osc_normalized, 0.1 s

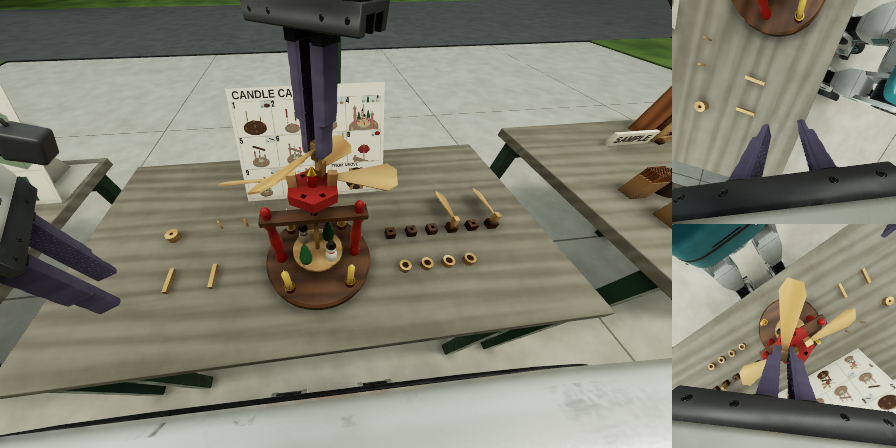R 412 -9 335, -4 2 -100, 64 77 -1, 11. L 300 300 207, 0 0 -100, -86 -50 0, 45. Base. Head -6 52. Camera 145 -7 501, 62 -6 -78, -10 -100 0

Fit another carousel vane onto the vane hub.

[-0.008, 0.052, -0.068, 0.000, 0.001, 0.082, 1.00, 0.000, 0.000, 0.000, 0.000, 0.000, 0.000, 0.29, 0.000, 0.000, 0.000, 0.000, 0.000]
